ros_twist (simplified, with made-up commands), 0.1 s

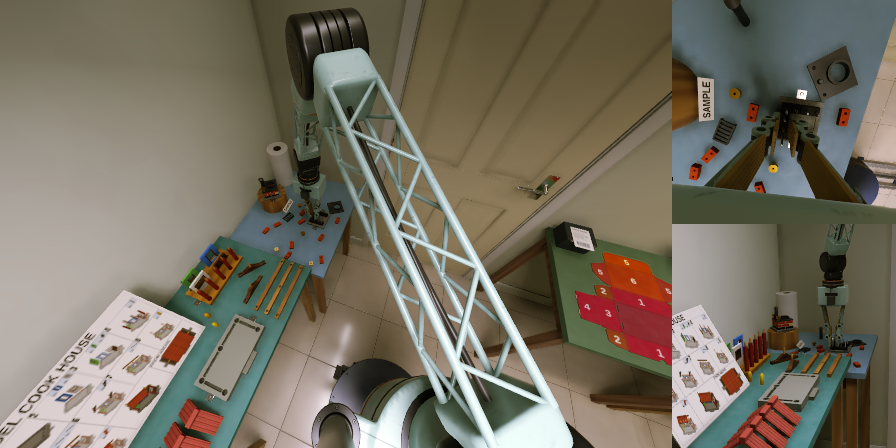R 656 582 36, -1 0 -100, 1 -100 0, 16. Camera 47 235 944, 53 20 -82, 35 -94 0

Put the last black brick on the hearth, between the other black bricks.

twist: {linear: {x: -0.003, y: -0.001, z: -0.001}, angular: {x: 0.00, y: 0.00, z: 0.00}}
gripper: {position: 0.027}
